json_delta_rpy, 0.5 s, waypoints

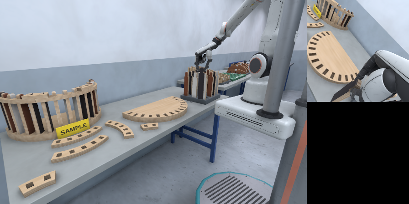R 489 -30 259, 1 -1 -100, 77 64 0, 6, tips 21 48 176, 22 87 177, 9 64 89, -14 61 80, -31 59 72. Base. Camera -341 849 402, 83 -47 -31, -50 -87 -2

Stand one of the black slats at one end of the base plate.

{"arm": {"position": {"x": 35.9, "y": 197.9, "z": -1.0}, "rotation": {"roll": 0.8, "pitch": -0.3, "yaw": 26.9}, "grip": 0.00, "thumb": {"thumb_x": 2.3, "thumb_y": 25.5, "thumb_z": -8.7}, "index": {"index_x": 4.1, "index_y": -24.9, "index_z": -9.0}, "middle": {"middle_x": -0.1, "middle_y": 0.0, "middle_z": -0.1}, "ring": {"ring_x": -0.2, "ring_y": 0.0, "ring_z": 0.0}, "little": {"little_x": 0.8, "little_y": -0.4, "little_z": 0.4}}, "base": {"forward": 0.0, "left": 0.3, "turn_left": 0.0}}
